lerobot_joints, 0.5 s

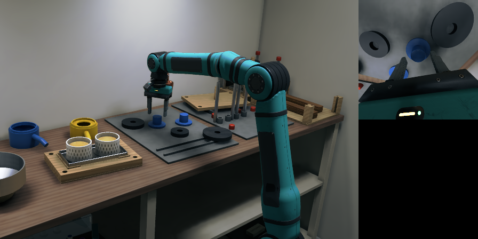R joints -19 10 90 0 79 60, 723 232 73, 0 0 -100, 66 75 0, 61. Base. Camera -971 903 749, 85 -39 -36, -40 -92 6
{"j1.pos": -19.3, "j2.pos": 10.4, "j3.pos": 90.3, "j4.pos": 0.0, "j5.pos": 79.3, "j6.pos": 60.5, "grip.pos": 56, "forward.pos": 0.0, "left.pos": 0.0, "turn_left.pos": 0.0}

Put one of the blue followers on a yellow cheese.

{"j1.pos": -19.3, "j2.pos": 10.7, "j3.pos": 92.6, "j4.pos": 0.0, "j5.pos": 76.6, "j6.pos": 60.5, "grip.pos": 56, "forward.pos": 0.0, "left.pos": 0.0, "turn_left.pos": 0.0}
